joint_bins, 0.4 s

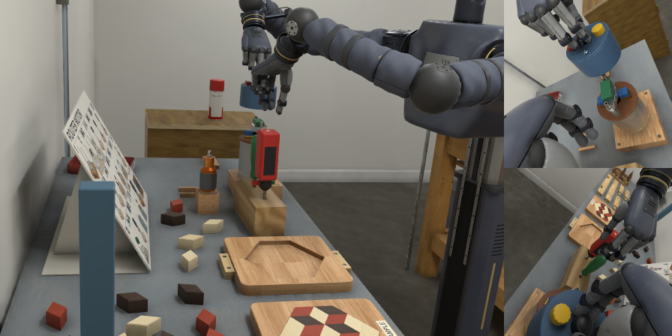R joints 86 61 -67 99 114 -81 -37, 497 -237 291, 0 0 -100, 22 98 0, 16, tips 15 28 124, 24 58 126, 6 60 125, -10 43 56, -22 42 51. L joints 85 18 -70 83 95 -72 -19, 543 -49 258, 0 -1 -100, -15 99 -1, 33, tips 14 -23 124, 24 -70 125, 7 -70 125, -10 -40 66, -21 -39 59. Torso joints 743. Base. Camera 1144 1195 509, -39 -88 -28, -92 39 7

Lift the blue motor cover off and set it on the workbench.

106 161 112 136 134 150 88 4 128 128 128 128 128 128 128 128 128 128 128 128 128 128 128 129 128 128 127 129 127 128 86 128 128 128 128 128 128 128 128 128 128 128 128 128 128 128 126 128 128 128
